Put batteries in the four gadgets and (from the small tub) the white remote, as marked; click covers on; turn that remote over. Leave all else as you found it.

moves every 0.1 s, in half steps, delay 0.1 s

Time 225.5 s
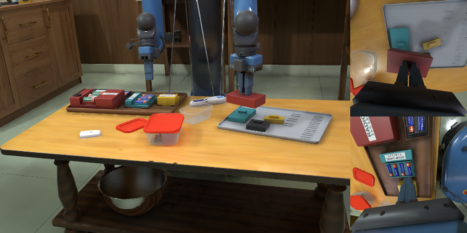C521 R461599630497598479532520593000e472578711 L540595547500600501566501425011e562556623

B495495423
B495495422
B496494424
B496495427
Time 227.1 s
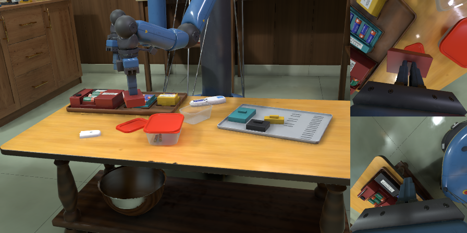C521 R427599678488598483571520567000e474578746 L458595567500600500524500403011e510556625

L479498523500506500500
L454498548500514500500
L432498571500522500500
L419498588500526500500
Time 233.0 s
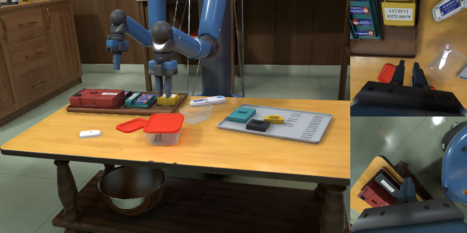C521 R427599678488598483571520567000e474578746 L494604573497600496596502473024e533572640

L612508439503440497500
L612508439505440497500
L609506440507438498500
L609508440504438499500
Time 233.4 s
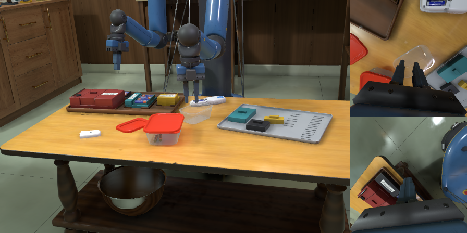C521 R427599678488598483571520567000e474578746 L516605561499600499599501514024e539570633

L611508441501440498500
L613506441499440498500
L611506441499440498500
L609508440500440500500
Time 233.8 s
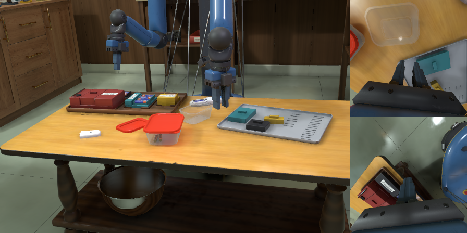C521 R427599678488598483571520567000e474578746 L540607548500600500582500557024e547566624

L604508443500442500500
L585504454498454499500
L558502468499468498500
L529500483499484498500
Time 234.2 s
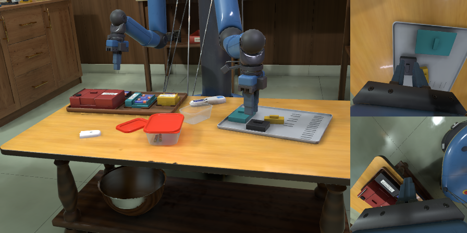C521 R427599678488598483571520567000e474578746 L562609536500600501552500585024e555560615

L508500494
L498500499500500500500
hold
hold
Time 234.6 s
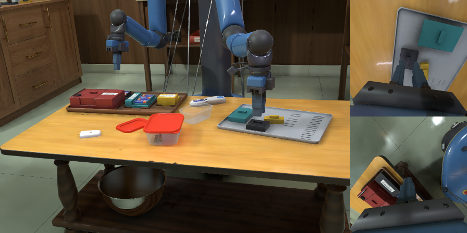C521 R427599678488598483571520567000e474578746 L563609535500600500550500587024e555559614

L498516499
L496532499498502499500
L496536499
L498528499500502500500
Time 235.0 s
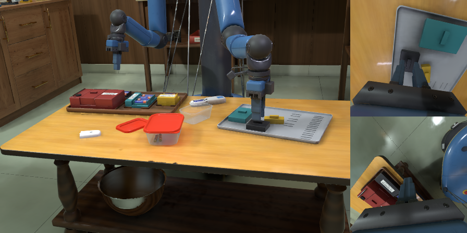C521 R427599678488598483571520567000e474578746 L562615535500600500551500586024e555560615

L500514500
hold
hold
L500500500500500500476
hold
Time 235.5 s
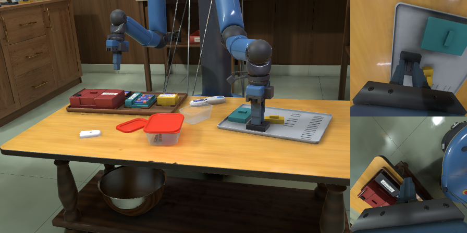C521 R427599678488598483571520567000e474578746 L562616535500600500551500586024e555560615

hold
L500498500
hold
hold
hold
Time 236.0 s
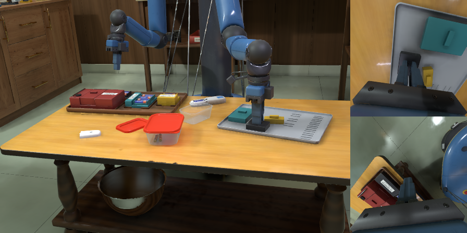C521 R427599678488598483571520567000e474578746 L562616535500600500551500586011e555560615

hold
L500472500
L497444503
L473436522500498500500
L445444545500496500500
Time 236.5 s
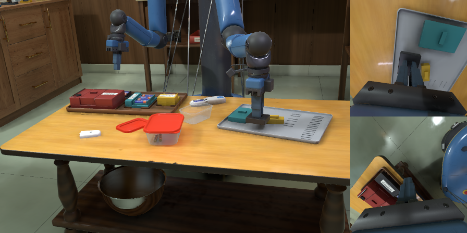C521 R427599678488598483571520567000e474578746 L560607537500600499551500586011e554561616

L423464564498496499500
L409482577494496500500
L404492582489494501500
L404494582486494505500
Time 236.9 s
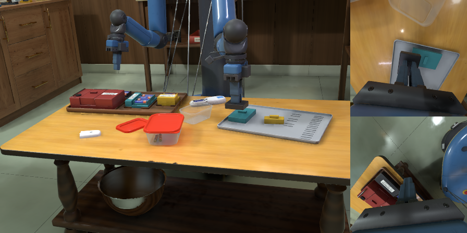C521 R427599678488598483571520567000e474578746 L539601555500600492547507588011e547570631

L402496581488496505500
L402496581490496506500
L402498581494494507500
L404500582498494508500
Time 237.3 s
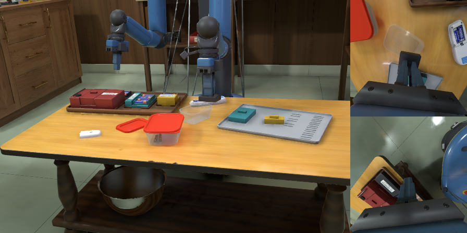C521 R427599678488598483571520567000e474578746 L521600570497599486544514589011e543575648

L404500582500496508500
L402500581500496508500
L402500581502496509500
L402498581504496509500
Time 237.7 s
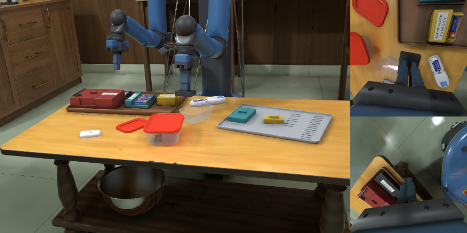C521 R427599678488598483571520567000e474578746 L500600588492599485540517590011e542577658

L402498580504496507500
L402498580504496507500
L404494582504496507500
L402490581506494508500
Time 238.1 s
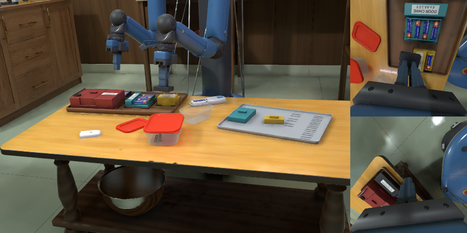C521 R427599678488598483571520567000e474578746 L476598608487598488536516592011e539577660

L402492581506494508500
L402494581507496506500
L402504580508496500500
L402516580510496494500
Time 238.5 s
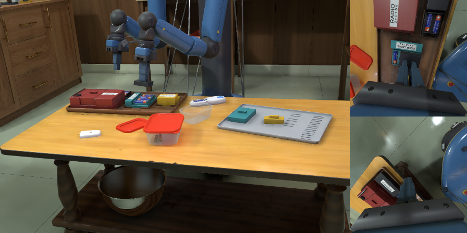C521 R427599678488598483571520567000e474578746 L455598625486599492532512594011e531576660

L405526578511496489500
L412532574513496483500
L436534555508496484500
L460530533506498487500
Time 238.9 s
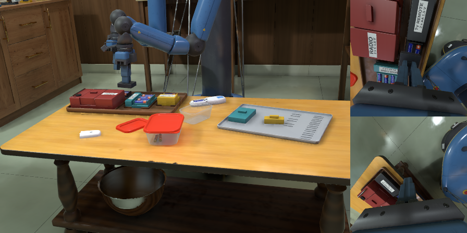C521 R427599678488598483571520567000e474578746 L439605639498600499530502595011e515571659

L481518516
hold
L499500502500500500500
L500500500
hold
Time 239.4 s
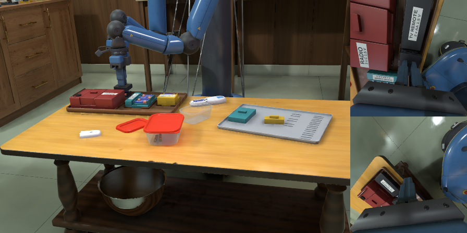C521 R427599678488598483571520567000e474578746 L438607640500600500530500595011e512570660

hold
L496506499499498502500
L494510498501496502500
L496508499
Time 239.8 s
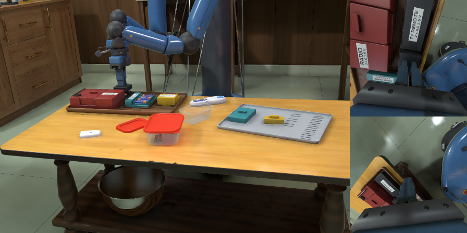C521 R427599678488598483571520567000e474578746 L437608640499600500529500596011e512570659

hold
hold
hold
L499508502
L499516502500502500500
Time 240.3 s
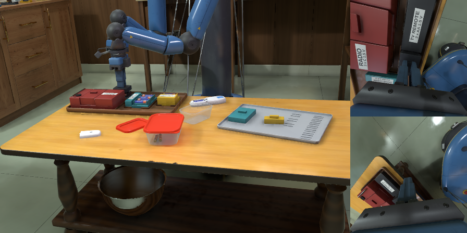C521 R427599678488598483571520567000e474578746 L437609640499600500528500596011e513570659

L500512500
L500504500
hold
hold
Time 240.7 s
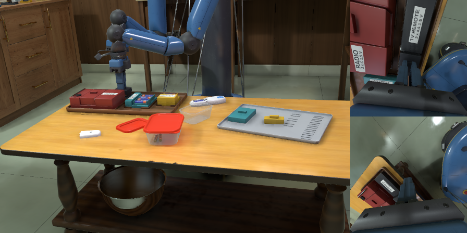C521 R427599678488598483571520567000e474578746 L437611640499600500529500596011e513570660

L500514500
L500530500
L500532500
L500528500
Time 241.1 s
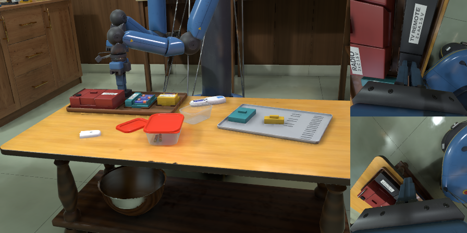C521 R427599678488598483571521567000e474578746 L437614640499600500529500596011e513570660

L500528500
hold
hold
hold
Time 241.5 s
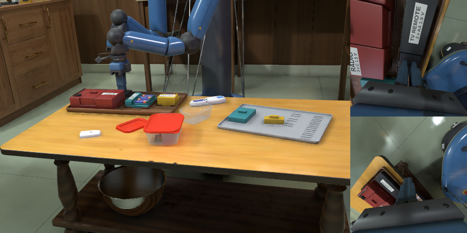C521 R428599678488598483571521567000e475578746 L437614640499600500529500596011e513570660

L500522500
L500514500
L500506500
L500500500500500500510
L500498500499500502508
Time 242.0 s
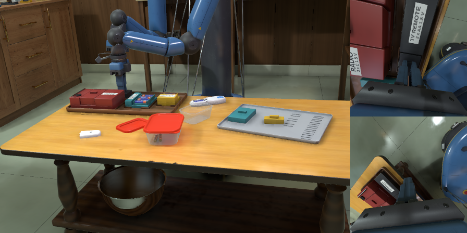C521 R427599678488598483571520567000e474578746 L437614640500600500529500596011e513570660

hold
L500498500500500500500
L500494500
L500472500
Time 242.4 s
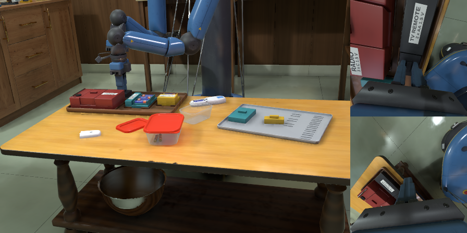C521 R427599678488598483571520567000e474578746 L437613640499600500529500596019e513570660

L501448496499504502540
L507436473496520507540
L514440446494540513540
L523464413494562507540
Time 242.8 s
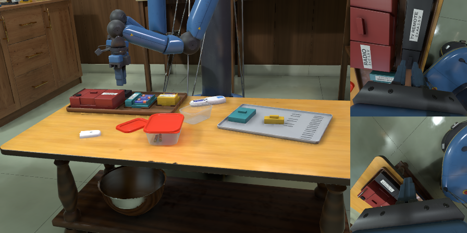C521 R427599678488598483571520567000e474578746 L438602636495600498539503592019e514570658

L528490387495582497540
L531500376496590493540
L531500374496592491540
L533500374498592491529
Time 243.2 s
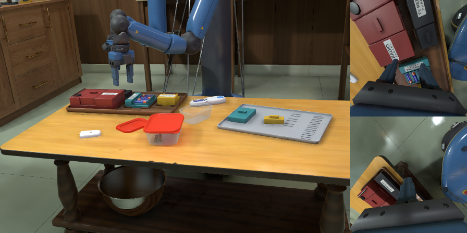C521 R427599678488598483571520567000e474578746 L444600611495600499585505553072e512567647

L533500376500592494500
L531500376499592496500
L531500376499592498500
L531500376498592499500
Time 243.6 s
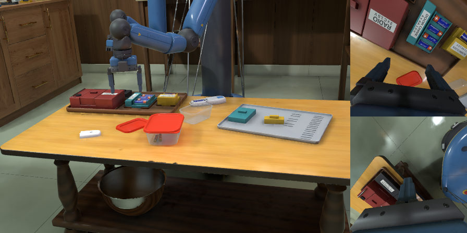C521 R427599678488598483571520567000e474578746 L451600584500600500599500486093e509560633

L529504382500590500500
L524526403500574500500
L519550430498552499500
L509558465498528499500
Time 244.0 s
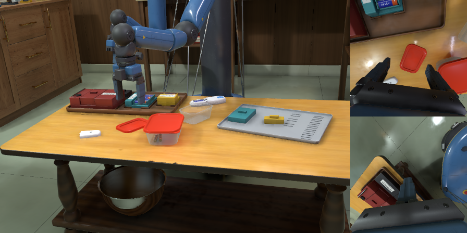C521 R427599678488598483571520567000e474578746 L457604561500600501574501433093e508552620

L501552490
L498530501498502501500
hold
hold
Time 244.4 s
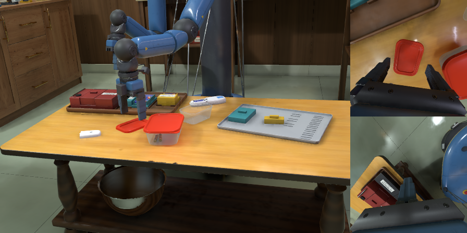C521 R427599678488598483571520567000e474578746 L458613558500600500568500427093e508551619

hold
hold
L498522501
L495544503500502500500
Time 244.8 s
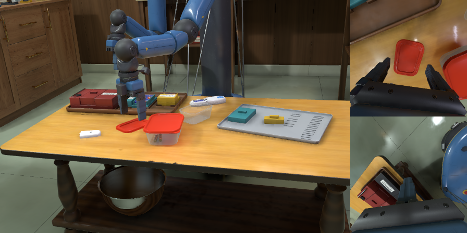C521 R427599678488598483571520567000e474578746 L457614558500600500569500427093e508551619

L497544503
L499532502
L499518502
hold
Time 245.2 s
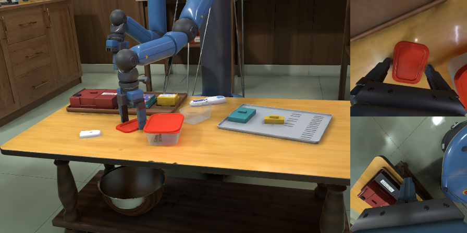C521 R427599678488598483571520567000e474578746 L457622558500600500568500427093e507550619

hold
L500500500500500500460
L500500500500500500460
L500500500500500500460
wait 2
L502500501500500500490
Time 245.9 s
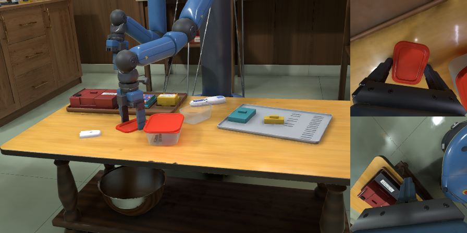C521 R427599678488598483571520567000e474578746 L457622558500600500568500427083e507550619

L502500501500500500490
L500500500500500500490
hold
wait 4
L500478500
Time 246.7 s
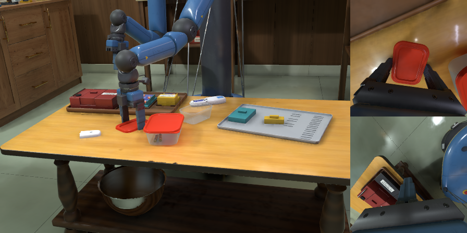C521 R427599678488598483571520567000e474578746 L457622558500600500568500427083e507550619

L500456500
L500434500
L502424501
L500434500
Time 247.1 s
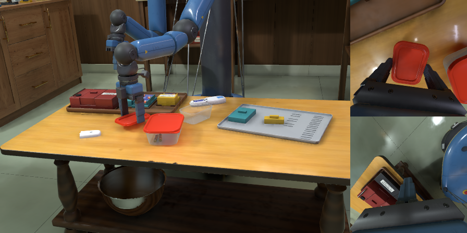C521 R427599678488598483571520567000e474578746 L457611558500600500568500427083e508552620

L500452500
L500474500
hold
hold
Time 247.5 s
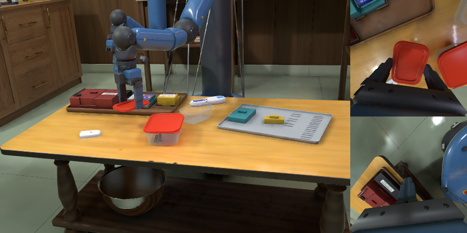C521 R427599678488598483571520567000e474578746 L457603558500600500568500427083e508551620

hold
B497503498
B492509495
B487516492
B482522489
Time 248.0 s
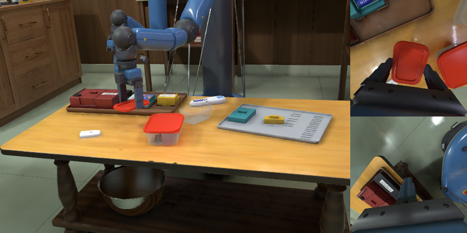C521 R431599679488598483572520566000e479578746 L459603559500600500567500426083e511551619

B477527486
B473532483
B470536480
B467540478
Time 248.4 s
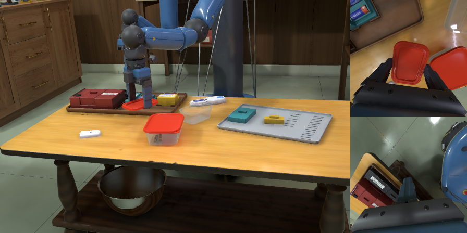C521 R447599681487598484575520562000e498578747 L469603560500600500563500422083e524551618

B465542477
B464544477
B464544476
B464544476
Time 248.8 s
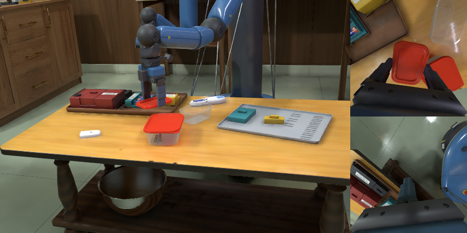C521 R469599684486598485580520557000e525578745 L482603562500600500557500418083e541551615

B465543477
B467541478
B469538480
B472534482
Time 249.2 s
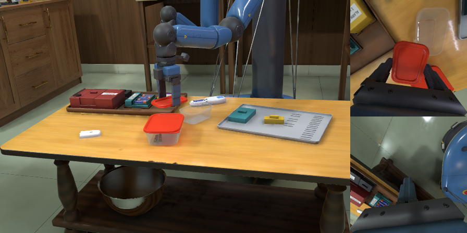C521 R487599684485598486583521552000e549578742 L493603562500600500552500415083e557551611

B476529484
B480523487
B484518490
B490512493
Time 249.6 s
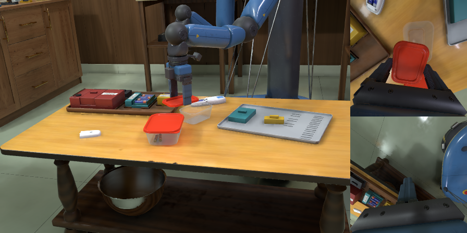C521 R502599684484598487585521548000e565578739 L502603561500600500548500412083e566551608

B496506497
hold
hold
hold
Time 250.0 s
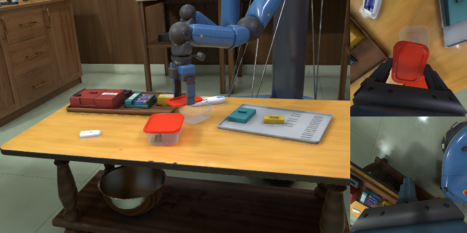C521 R504599684484598487586520547000e566578739 L503603561500600500548500412083e567551608

hold
hold
hold
hold
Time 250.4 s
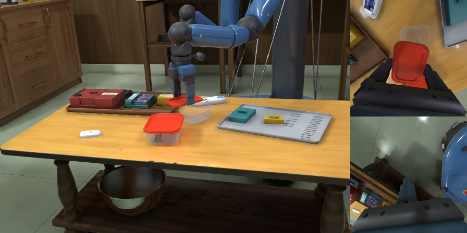C521 R504599684484598487586520547000e566578739 L503603561500600500548500412083e567551608

L507504527500480500500
L513508553500462500500
L511516553500462500500
L508520539500472500500
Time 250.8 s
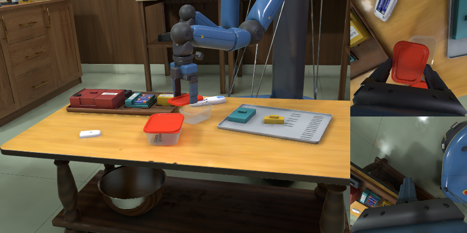C521 R504599684484598487586520547000e566578739 L505605570500600500567500426083e571557613

L505514520500484500500
L500504506
hold
hold
hold
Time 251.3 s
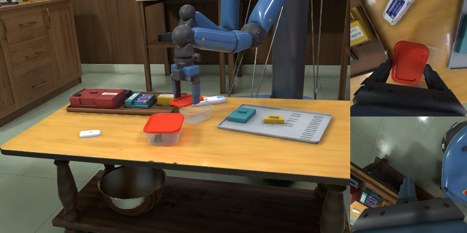C521 R504599684484598487586520547000e566578739 L505606572500600500570500429083e572558615

L519504482
L536508464
L537512460502500501500
L530516466
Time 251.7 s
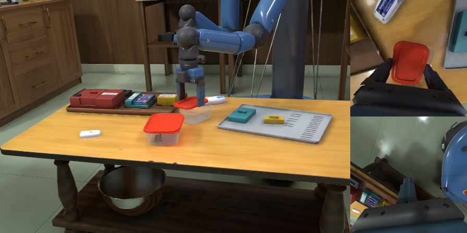C521 R504599684484598487586520547000e566578739 L511608566500600500570500429083e575559613

L518518480501500498500
L506518493
hold
hold
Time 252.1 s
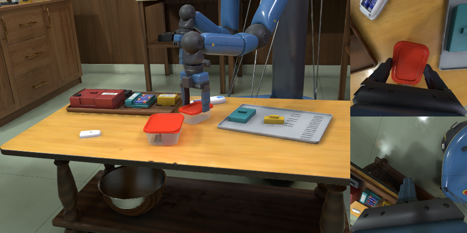C521 R504599684484598487586521547000e566578739 L513611563500600500570500429083e576559612

L501506502
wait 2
L501512502
L501520502
L501526502
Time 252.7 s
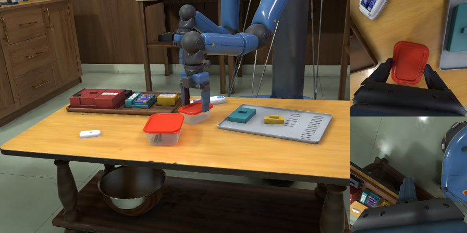C521 R504599684484598486586521547000e566578739 L513611563500600500570500429083e576559612

L501532502
L502532501
hold
hold
L501524502
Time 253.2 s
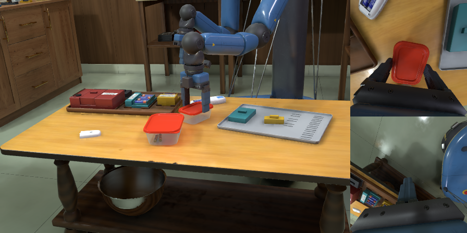C521 R504599684484598486586521547000e566578739 L513611563500600500570500429083e576559612

L501516502
L501508502
L501500502500500500511
hold
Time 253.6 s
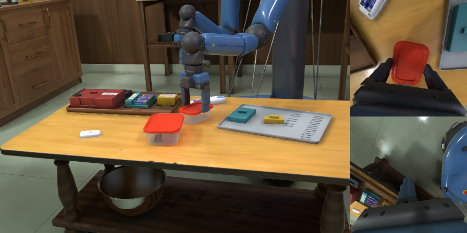C521 R504599684484598487586520547000e566578739 L513611563500600500570500429083e576560612

L500498500
L500498500
L500500500499500498500
L500506500492500492500
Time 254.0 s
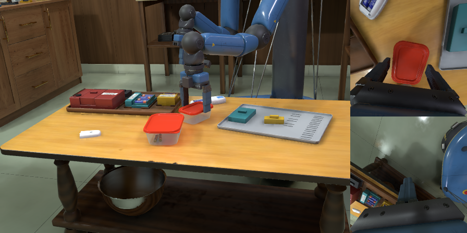C521 R504599684484598487586520547000e566578739 L513611564501600500570499429094e576560612

L501512498485500488500
L500508500488500491500
L502502501
hold
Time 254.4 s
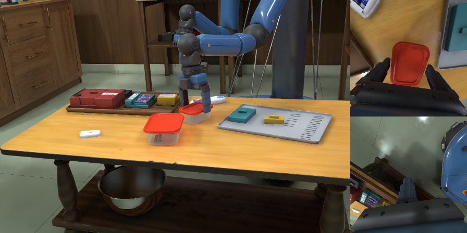C521 R504599684484598487586520547000e566578739 L513613563507599492570490429094e575559614

L500500500500500500492
hold
hold
hold
